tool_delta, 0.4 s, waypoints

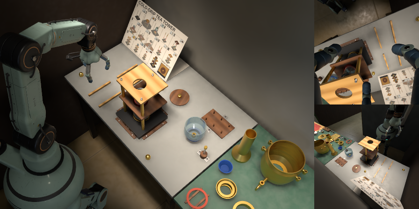R -278 1169 974, 0 100 0, 19 0 98, 98, tips 0 -57 147, 50 28 146, -50 28 146. Base. Camera 2256, 0 83 56, 100 -1 0

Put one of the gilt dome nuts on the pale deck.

R496495505500500498497t500505500i496498500m505498500 B500500500
